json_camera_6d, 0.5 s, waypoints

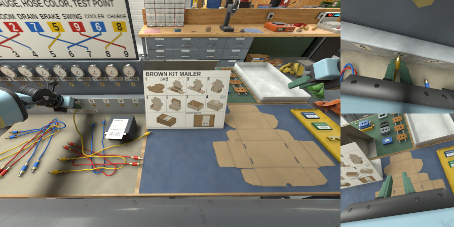R 442 -99 420, 0 14 99, 100 0 0, 27. L -512 -35 669, 0 17 99, 100 1 0, 14. Base. Head 0 47. Camera 548, 0 -68 -73
{"right": {"position": [0.442, -0.099, 0.420], "rotation": [0.002, -0.991, 0.137, 1.000, 0.002, -0.001], "gripper": 0.027}, "left": {"position": [-0.512, -0.035, 0.669], "rotation": [0.005, -0.986, 0.169, 1.000, 0.005, 0.001], "gripper": 0.014}, "base": [0.000, 0.000, 0.000], "head": [0.001, 0.819]}

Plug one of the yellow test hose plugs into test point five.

{"right": {"position": [0.441, -0.100, 0.422], "rotation": [0.002, -0.991, 0.137, 1.000, 0.002, -0.001], "gripper": 0.027}, "left": {"position": [-0.512, -0.043, 0.677], "rotation": [0.005, -0.988, 0.154, 1.000, 0.006, 0.003], "gripper": 0.000}, "base": [0.000, 0.000, 0.000], "head": [0.000, 0.818]}
